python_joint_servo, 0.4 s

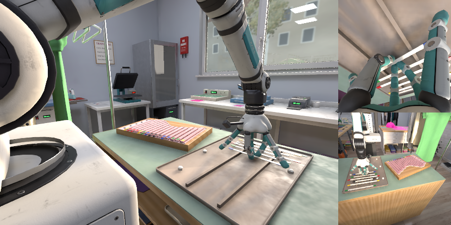R joints -1 49 83 -4 48 4, 681 2 22, 0 -5 -100, 100 0 0, 9, tips 0 -13 147, 106 -34 135, 7 10 147, -7 10 147, -107 -35 134. Torso joints 706. Base. Camera 100 -234 299, 62 75 -21, 77 -64 -2
arm.servo_j([-0.023, 0.855, 1.447, -0.069, 0.841, 0.067])
arm.gripper.move(0.009)
arm.move_thumb(0.000, -0.013, 0.147)
arm.move_index(0.106, -0.034, 0.135)
arm.move_middle(0.007, 0.010, 0.147)
arm.move_ring(-0.007, 0.010, 0.147)
arm.move_little(-0.107, -0.035, 0.134)
torso.move(0.706)
base.move(0.000, 0.000, 0.000)

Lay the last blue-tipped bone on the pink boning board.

arm.servo_j([-0.030, 0.794, 1.472, -0.068, 0.877, 0.037])
arm.gripper.move(0.000)
arm.move_thumb(0.000, -0.009, 0.146)
arm.move_index(0.108, -0.035, 0.133)
arm.move_middle(0.006, 0.007, 0.146)
arm.move_ring(-0.006, 0.007, 0.145)
arm.move_little(-0.109, -0.035, 0.133)
